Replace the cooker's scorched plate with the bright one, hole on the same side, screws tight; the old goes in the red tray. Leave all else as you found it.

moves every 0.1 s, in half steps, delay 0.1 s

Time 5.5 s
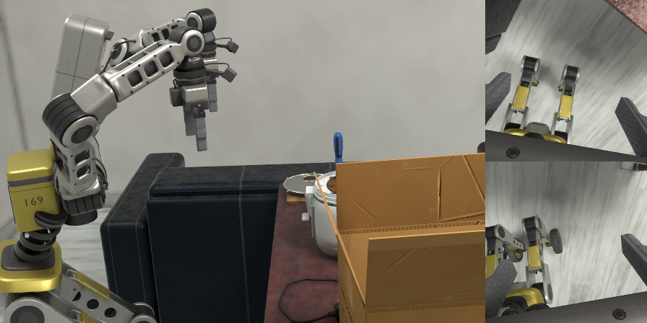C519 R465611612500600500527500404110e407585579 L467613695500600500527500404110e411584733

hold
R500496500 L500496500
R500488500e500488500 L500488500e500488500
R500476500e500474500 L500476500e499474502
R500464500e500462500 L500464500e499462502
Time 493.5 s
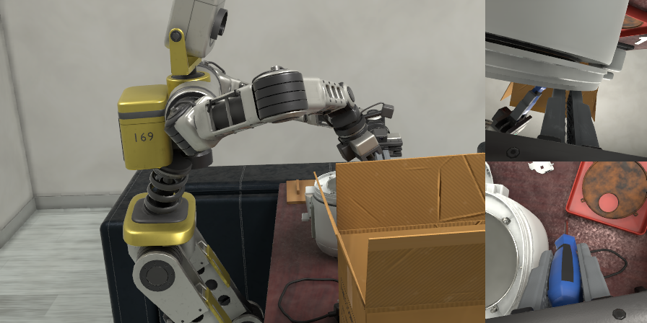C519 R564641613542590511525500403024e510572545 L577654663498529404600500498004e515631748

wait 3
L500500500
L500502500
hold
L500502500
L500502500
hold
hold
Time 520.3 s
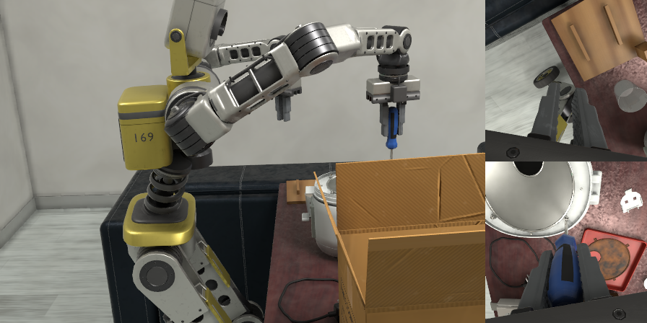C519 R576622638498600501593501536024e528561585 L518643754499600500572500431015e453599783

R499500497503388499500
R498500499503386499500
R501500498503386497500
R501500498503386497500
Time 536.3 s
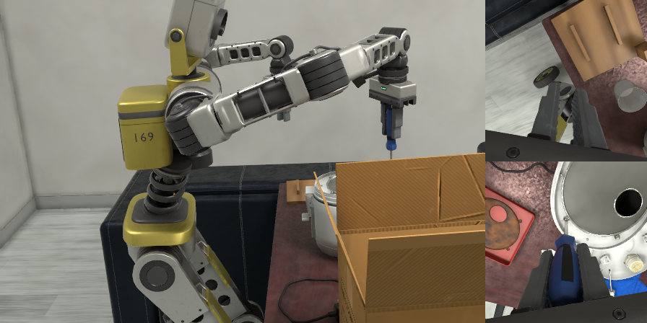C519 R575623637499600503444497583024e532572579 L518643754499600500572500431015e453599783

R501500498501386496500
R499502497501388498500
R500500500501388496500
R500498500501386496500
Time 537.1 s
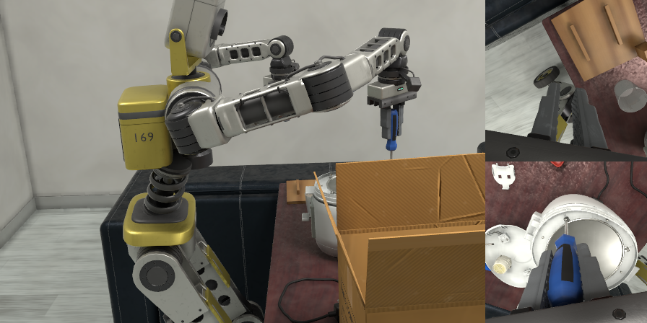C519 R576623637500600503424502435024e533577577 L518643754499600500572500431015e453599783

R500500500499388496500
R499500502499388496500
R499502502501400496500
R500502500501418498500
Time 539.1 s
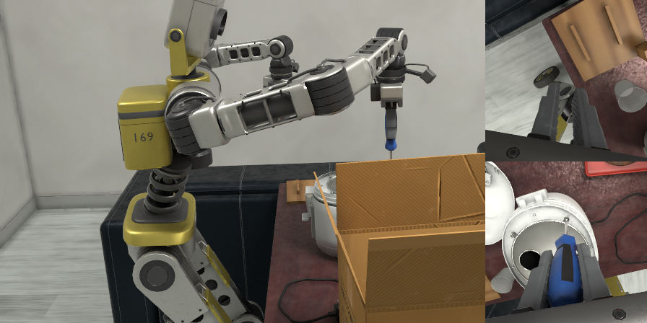C519 R575623637501600502478502402024e534579578 L518643754499600500572500431015e453599783

R497512501499610502500
R497512501499612502500e496486501
R497512501499612502500
R499512502499612502500
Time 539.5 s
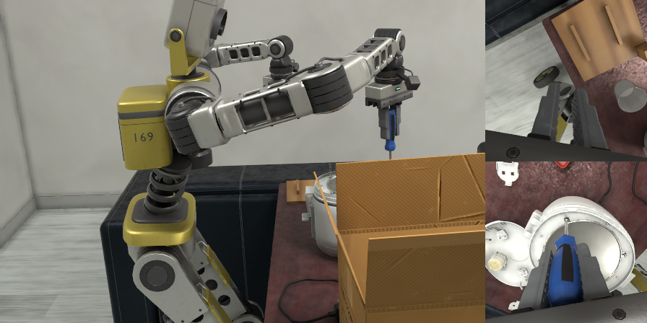C519 R575623637503600501411503454024e533576578 L518643754499600500572500431015e453599783

R499512502499612502500
R499514502500612500500
R499514502500612500500
R501514503500612500500e497486510
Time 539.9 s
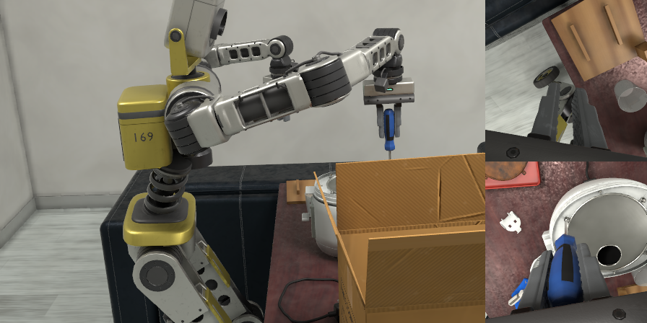C519 R574623638503600500403503522024e532574579 L518643754499600500572500431015e453599783

R501514503499612502500e496484511
R503514503499612502500
R503514503500612500500
R504514501500614500500
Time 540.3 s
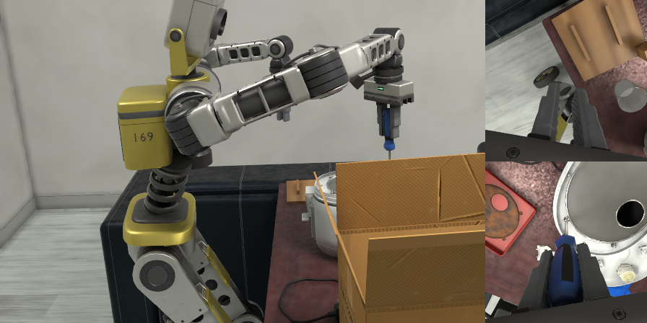C519 R574623639501600498448502586024e532571581 L518643754499600500572500431015e453599783

R504514501500614500500
R504514499500612500500
R504514499500612500500
R504514499500612500500e494486506
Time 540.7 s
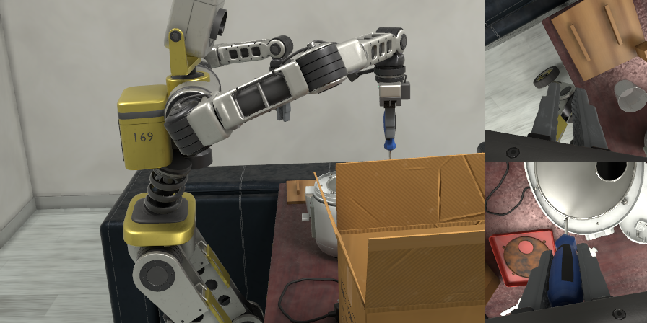C519 R575623639500600498527502596024e531568583 L518643754499600500572500431015e453599783

R504514499499612502500e493484508
R503514497499612502500
R503514497500612500500
R503514497500610500500
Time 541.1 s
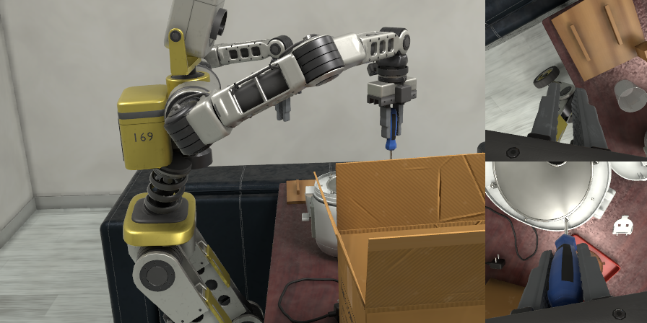C519 R576623639498600499588502547024e530565585 L518643754499600500572500431015e453599783

R503514497499598502500
R501514496499580502500
R501514498500550500500
hold
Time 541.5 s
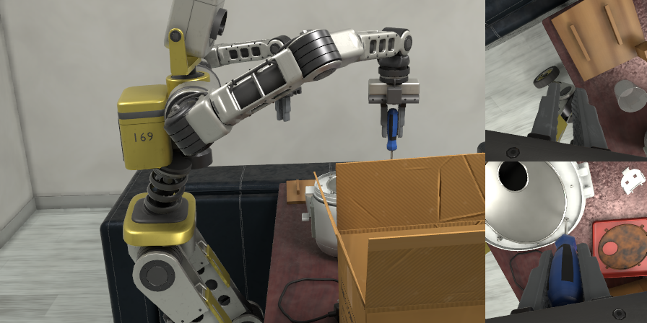C519 R576623638498600501598503480024e529562585 L518643754499600500572500431015e453599783

hold
hold
R500506500499492502500
R500500500500476500500
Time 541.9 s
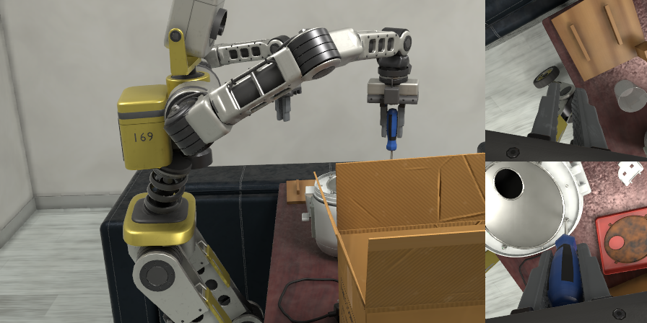C519 R576623638498600501596502472024e528562585 L518643754499600500572500431015e453599783

R500498500500450500500
R499498497503424499500
R499500497503404499500
R498500499503392499500
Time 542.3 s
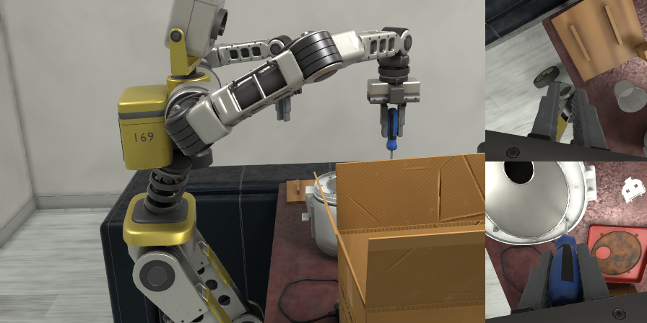C519 R576623638498600501600502508024e529564584 L518643754499600500572500431015e453599783

R500500500503388499500
R498500499503388499500e504512493
R499500497503386499500
R499500497503386497500
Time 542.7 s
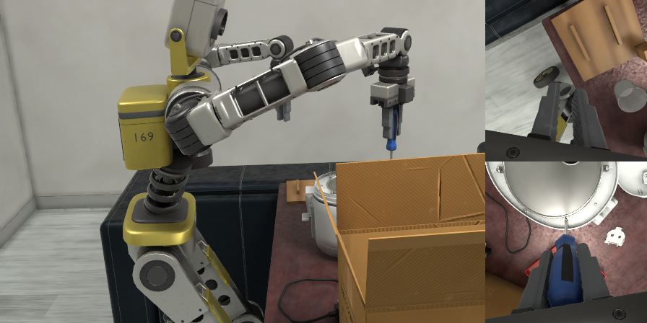C519 R576623638498600501554500584024e531568581 L518643754499600500572500431015e453599783

R501500498503386497500
R501500498503386497500
R499500497503386499500
R499500497503388499500
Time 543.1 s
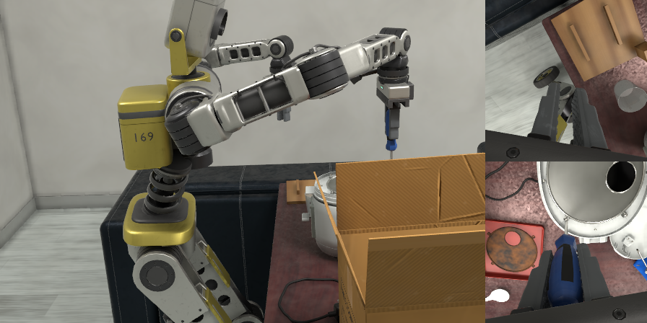C519 R576623637499600502483498598024e532571580 L518643754499600500572500431015e453599783

R501500498503388497500e502510494
R501500498503386497500
R500500500501386496500
R500500500501386496500
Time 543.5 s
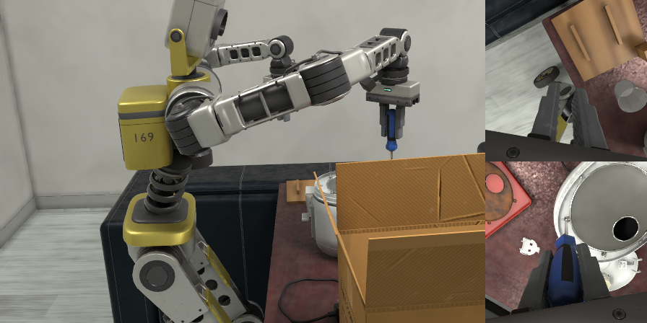C519 R575623637499600503410498543024e533575578 L518643754499600500572500431015e453599783

R500500500501386496500
R501500498501388496500
R500500500501388496500
R500500500501386496500e503508499
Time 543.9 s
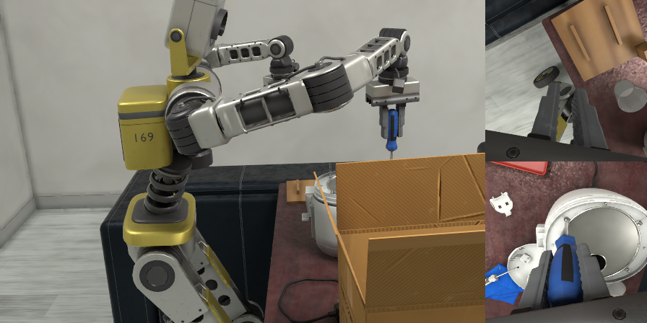C519 R576623637500600503408501462024e533578577 L518643754499600500572500431015e453599783

R500500500501386496500
R502500501501386496500
R500502500501386496500
R499500502501388496500
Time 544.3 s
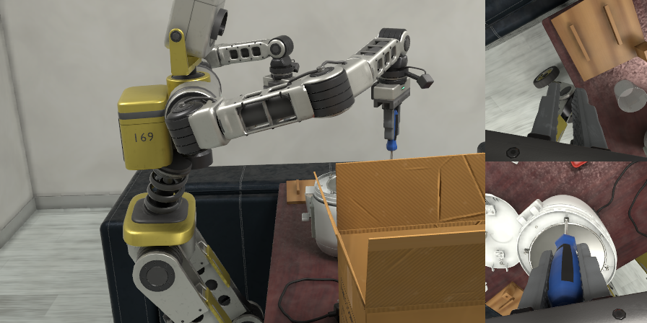C519 R576623637500600504458503409024e534580577 L518643754499600500572500431015e453599783

R499500502499400496500e500502500
R499502502499418496500
R500504500501452498500
R500506500
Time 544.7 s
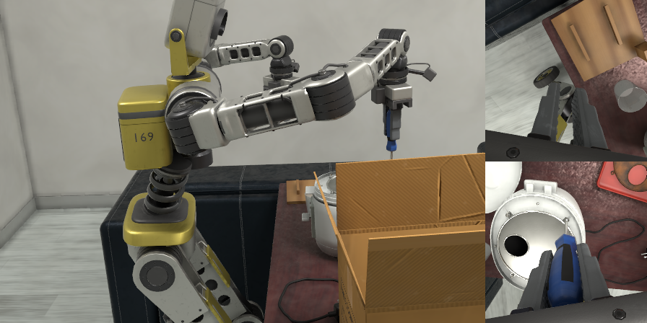C519 R576623637500600504529503404024e534581577 L518643754499600500572500431015e453599783

R500508500500498500500
R500512500
hold
hold
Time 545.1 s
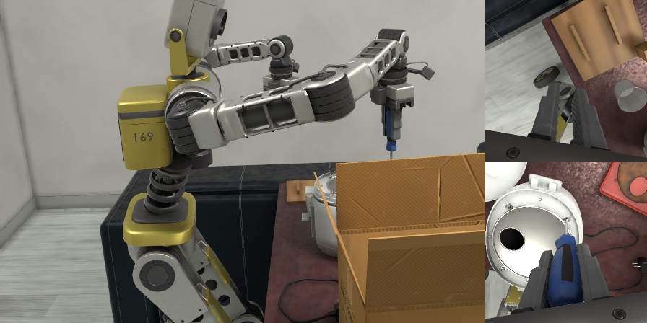C519 R575623637501600504537503407024e534581577 L518643754499600500572500431015e453599783

R502514501499514502500
R501514503497524501500
R501514509491518501500
R500514515487512502500
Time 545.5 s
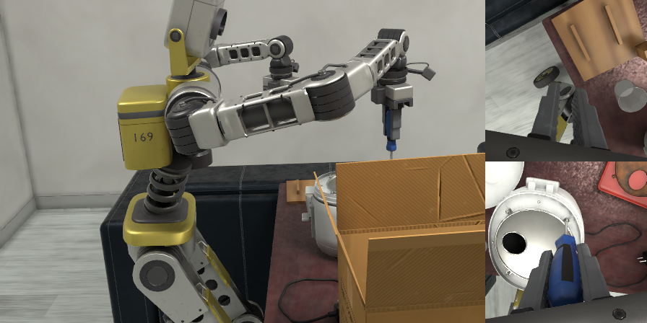C519 R576623638500600501527501404024e535581579 L518643754499600500572500431015e453599783

R501514511489532501500
R499514502498556499500
R499514489509570499500
R499514483513578500500
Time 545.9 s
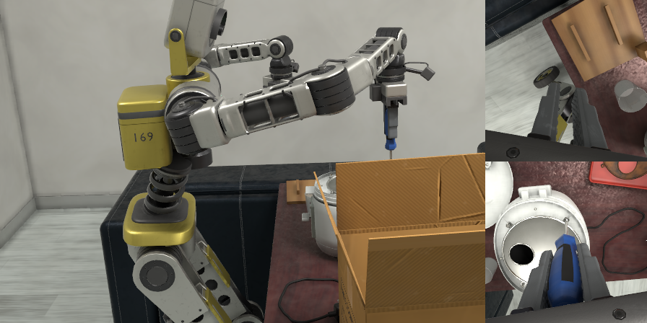C519 R575623639501600498500498400024e535580582 L518643754499600500572500431015e453599783

R499514489508592500500
R499514497502604501500
R497514501497610501500e496486501
R499514502499612502500
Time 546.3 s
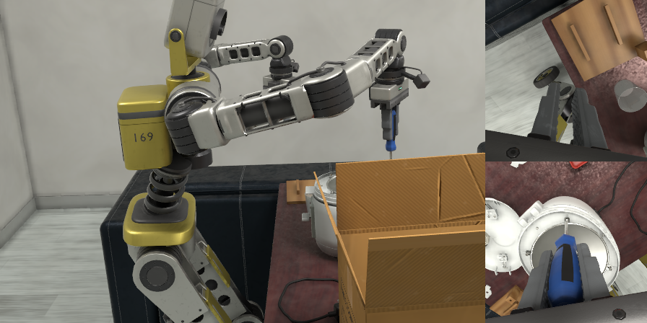C519 R575624637502600502437503422024e534580577 L518643754499600500572500431015e453599783

R499514502499612502500
R499514502500614500500
R499514502500614500500
R499514502502612501500
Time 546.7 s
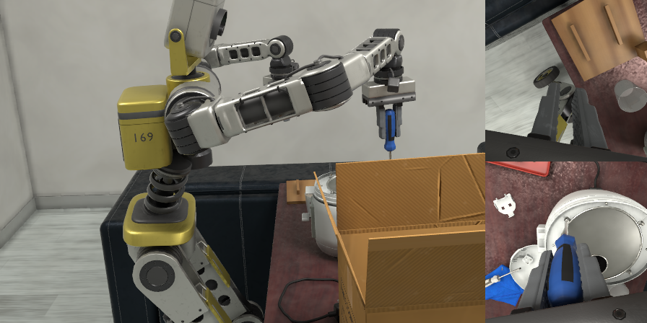C519 R574624638503600500400503502024e533576578 L518643754499600500572500431015e453599783

R501514503502612501500
R501514503499612502500e497486510
R503514503499612502500
R501514503500612500500
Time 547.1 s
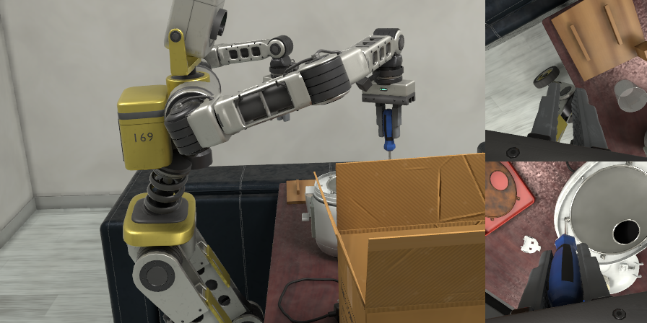C519 R575624638501600498432502574024e532573580 L518643754499600500572500431015e453599783

R501514503500612500500
R504514501500612500500
R504514501500614500500
R504514499500614500500
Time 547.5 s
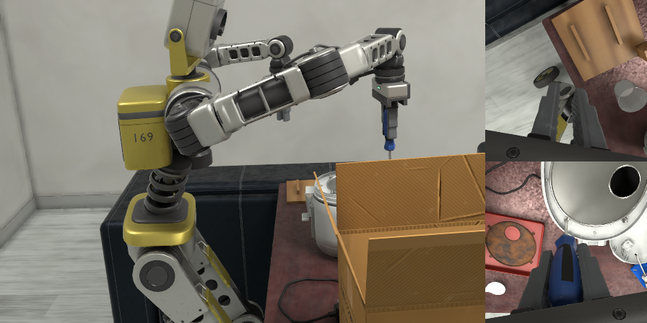C519 R575624639500600498507502600024e532571582 L518643754499600500572500431015e453599783

R504514499500612500500e498488508
R504514499499612502500e495486509
R504514499499612502500
R504514499500612500500
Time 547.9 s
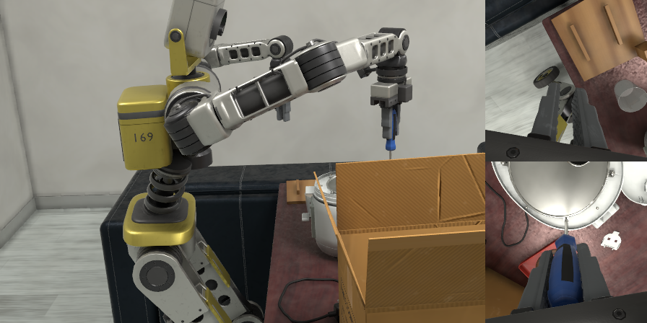C519 R575624639498600499570502572024e531568583 L518643754499600500572500431015e453599783

R503514497500612500500
R503514497500610500500
R503514497499600502500
R503514497499582502500
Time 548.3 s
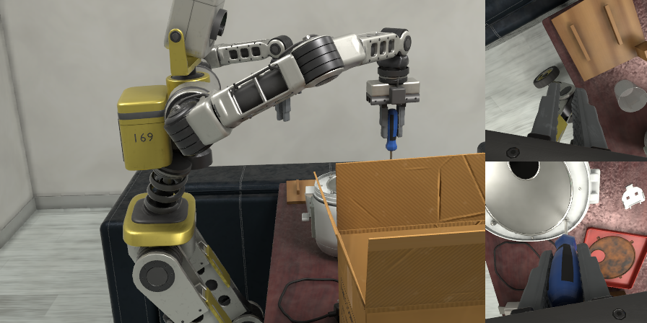C519 R576624638498600501600502501024e530565584 L518643754499600500572500431015e453599783

R501514498498550499500
hold
hold
hold
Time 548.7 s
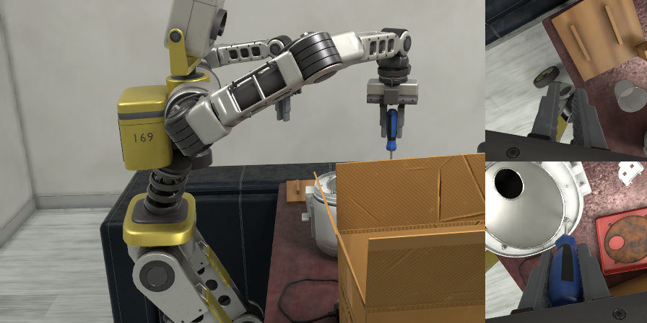C519 R576624638498600501596502472024e529564584 L518643754499600500572500431015e453599783

R503506499499492502500
R503500499500476500500
R501498498500450500500
R498498499503424499500
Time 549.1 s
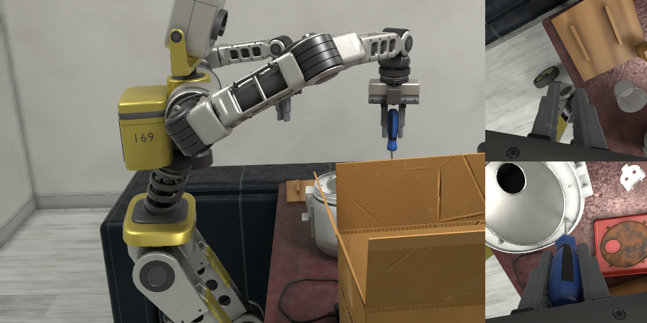C519 R576624638498600501599503485024e529564584 L518643754499600500572500431015e453599783

R498500499503404499500
R499500497503392499500
R498500499503388499500e504510493
R498500499503388499500
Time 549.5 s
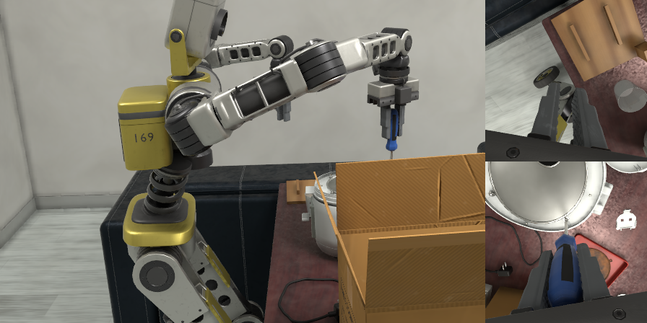C519 R576623638498600501583501555024e531568582 L518643754499600500572500431015e453599783

R498500499503386497500
R501500496503386497500
R501500496503388497500
R499500497503388499500
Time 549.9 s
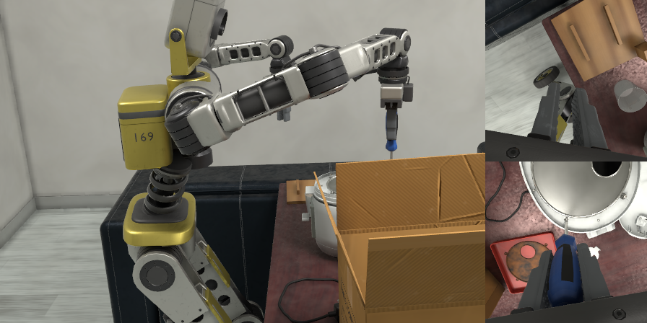C519 R576623637498600502514499599024e532571580 L518643754499600500572500431015e453599783

R498502499503386499500
R501500498503386497500
R501500498503386497500e502508494
R501500498501386496500
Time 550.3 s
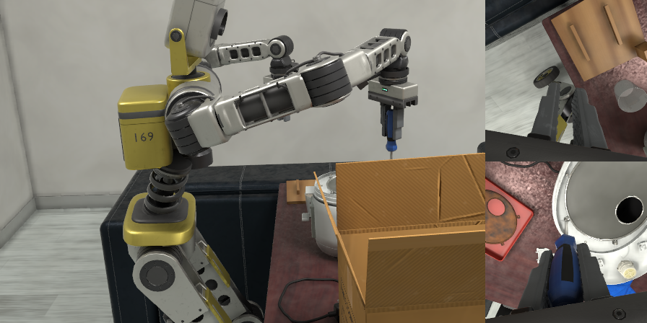C519 R576624637499600502436497577024e533574579 L518643754499600500572500431015e453599783

R498500499501386496500
R500500500503386497500
R501500498503388497500
R501500498501388496500
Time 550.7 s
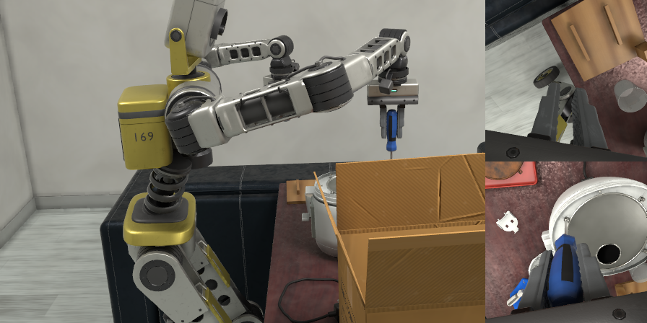C519 R576623637499600503400499502024e533577578 L518643754499600500572500431015e453599783

R500500500501386496500
R500500500501386496500
R502500501501386496500e500504500
R500500500499386496500
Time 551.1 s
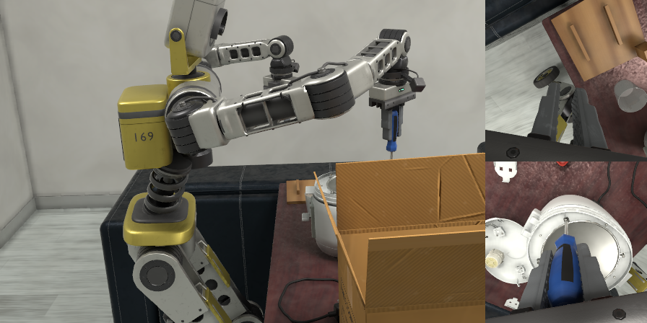C519 R576624637499600504432502427024e534580577 L518643754499600500572500431015e453599783

R499500502499388496500
R499500502501390496500
R500500500501400496500
R500502500501416496500
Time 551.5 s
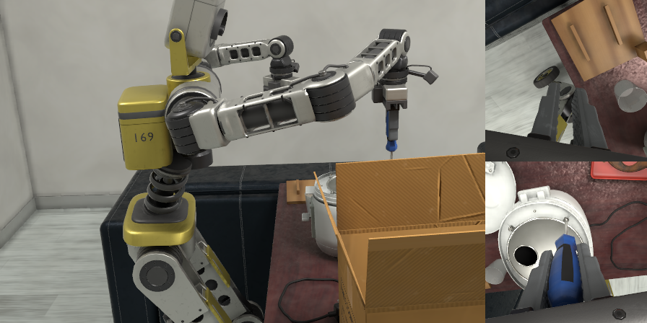C519 R576624637500600504515504401024e534582577 L518643754499600500572500431015e453599783

R499504502499450497500
R500506500
R500510500500498500500
R501512498
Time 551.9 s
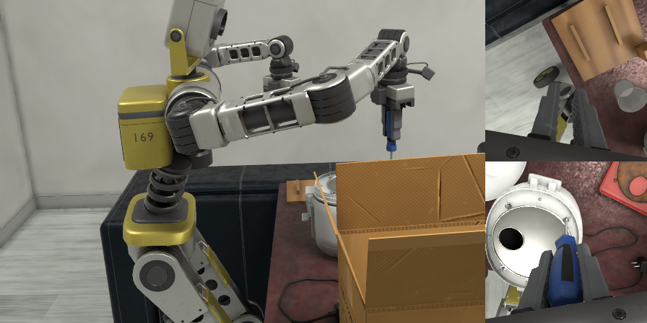C519 R575624637500600503537503407024e535583577 L518643754499600500572500431015e453599783

R500514500
hold
hold
R502514501499526502500
R502514501499546504500
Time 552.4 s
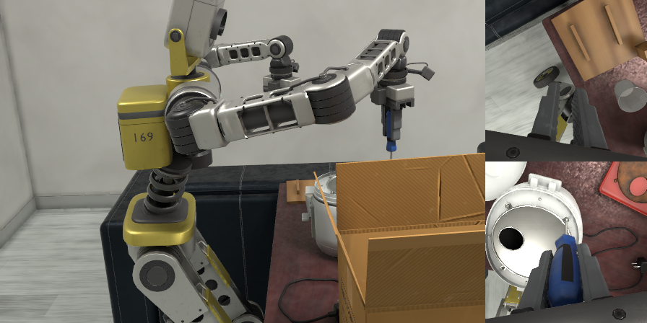C519 R575624637500600504537503407024e535583577 L518643754499600500572500431015e453599783

R501514509493536502500
R500514515487516500500
R500514513489520501500
R499514502496536501500
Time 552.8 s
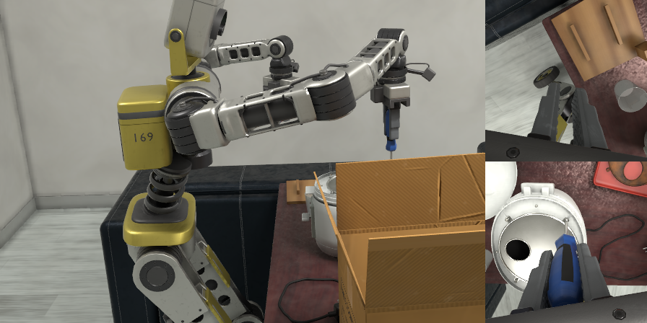C519 R575624639501600497514497401024e535581582 L518643754499600500572500431015e453599783

R499514491506556500500
R499514483513572498500e490502459
R498514487511590499500
R499514496502604501500
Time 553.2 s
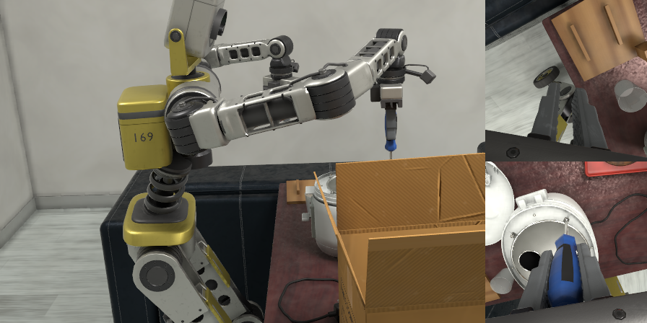C519 R575624638501600502479502402024e534581578 L518643754499600500572500431015e453599783

R499514502497610503500
R499514502499612502500
R497514501500612500500
R499514502500612500500e497488503
